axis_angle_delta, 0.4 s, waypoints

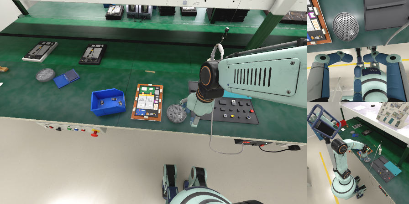R 301 71 148, 2 1 -100, -60 -80 -2, 28, tips 0 -22 132, 19 11 133, -19 11 132. Base. Head 5 58. Camera 49 216 636, 53 5 -85, 9 -100 0

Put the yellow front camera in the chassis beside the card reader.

position: -4.4 -13.6 1.6; rotation: -0.01 0.03 -1.00 21.1; thumb: 0.0 0.1 0.0; index: 0.0 0.0 0.0; middle: 0.1 -0.1 0.0
base: 0.0 0.0 0.0
